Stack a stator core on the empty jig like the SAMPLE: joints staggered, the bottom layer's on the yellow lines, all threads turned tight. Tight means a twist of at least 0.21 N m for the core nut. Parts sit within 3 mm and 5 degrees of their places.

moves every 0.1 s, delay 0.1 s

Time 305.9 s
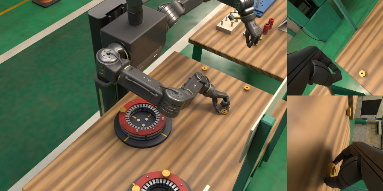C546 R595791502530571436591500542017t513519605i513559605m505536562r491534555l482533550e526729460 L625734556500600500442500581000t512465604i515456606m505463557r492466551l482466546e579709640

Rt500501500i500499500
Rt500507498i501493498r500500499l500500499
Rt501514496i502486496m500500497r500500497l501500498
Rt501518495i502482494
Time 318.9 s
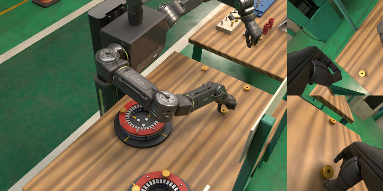C546 R595785502500600500591500542029t512511604i512568606m505537562r492534555l482533550e517720447 L624734556500600500442500581000t512465604i515456606m505463557r492466551l482466546e579709640

R498491500
hold
hold
hold
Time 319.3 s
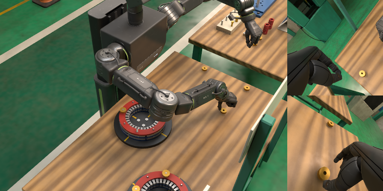C546 R595782502500600500591500542029t512511604i512568606m505537562r492534555l482533550e517718446 L624734556500600500442500581000t512465604i515456606m505463557r492466551l482466546e579709640

hold
R499500500500496500500t500501500i500499500
R499500500500491500500
R499500500500482500500
R499499500500473500500
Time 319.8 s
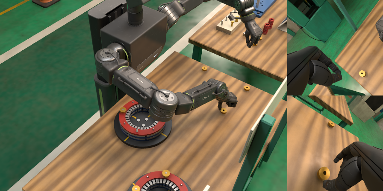C546 R595782502500600500589500546029t512511604i512568606m505537562r492534555l482533550e517718447 L624734556500600500442500581000t512465604i515456606m505463557r492466551l482466546e579709640

R499499499500465500500
R499499499500459499500
R499499499501456499500
R499499500501455499500
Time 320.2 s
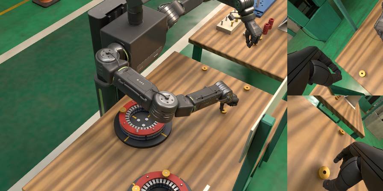C546 R595782501499600499569501573028t512511604i512567606m505537562r492534555l482533550e518722448 L624734556500600500442500581000t512465604i515456606m505463557r492466551l482466546e579709640

R498499501501457499500e518514525
R498499500501461499500
R498502500500469500500
R499504500500479500500
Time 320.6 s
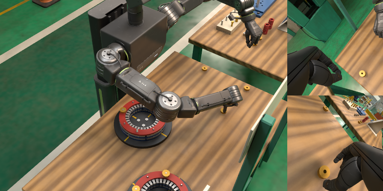C546 R595782501500600500533500594028t512511604i512567606m505537562r492534555l482533550e522728454 L625734556500600500442500581000t512465604i515456606m505463557r492466551l482466546e579709640

R499505500500488500500
hold
hold
hold
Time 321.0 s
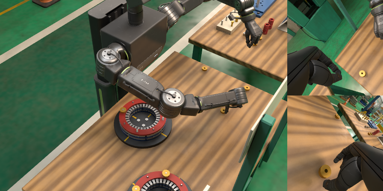C546 R595783501500600501509500600028t512511604i512567606m505537562r492534555l482533550e525730459 L625734556500600500442500581000t512465604i515456606m505463557r492466551l482466546e579709640

hold
R496502501
R495505501
R495510501
R496514501
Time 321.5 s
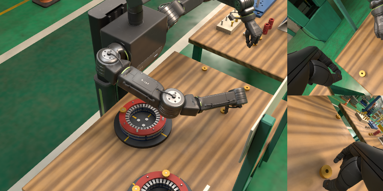C546 R595784502500600500509500600028t512511604i512567606m505537562r492534555l482533550e525730459 L625734556500600500442500581000t512465604i515456606m505463557r492466551l482466546e579709640

R498514500
R498511500
R499506500
hold
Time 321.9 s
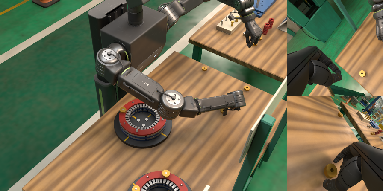C546 R594788502500600500509500600028t512511604i512567606m505537562r492534555l482533550e525733460 L624734556500600500442500581000t512465604i515456606m505463557r492466551l482466546e579709640

hold
R498500500
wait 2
Rt500505500i500495500
hold
